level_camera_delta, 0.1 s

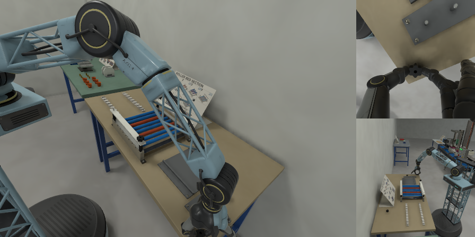R 147 643 287, 0 100 0, 99 0 16, 24, tips 0 -25 175, 30 113 166, 0 22 177, -30 114 166. Base. Camera 1519, 6 53 84, 99 -10 0

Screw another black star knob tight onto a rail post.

R500488503500500500485t500522491i500492505m500466484r500492505 B500500500
